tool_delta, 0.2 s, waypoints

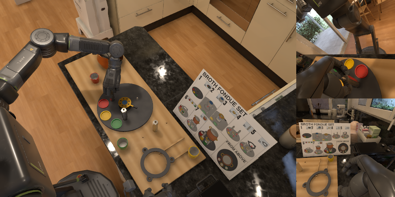R 34 845 172, -8 85 53, 99 0 14, 35, tips 15 21 124, 24 71 125, 6 72 125, -10 40 66, -22 39 60. L -181 971 664, -1 100 0, 25 1 97, 24, tips 14 -28 125, 23 -66 125, 6 -68 126, -10 -43 56, -22 -42 51. Base. Camera 1074, 0 84 54, 100 0 0

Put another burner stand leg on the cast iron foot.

R500500500500500500499t500500500m500499500r500500500l500500500 L501500500499499442508t501505500i500496500m500498500r500502504l500501503 B500500500
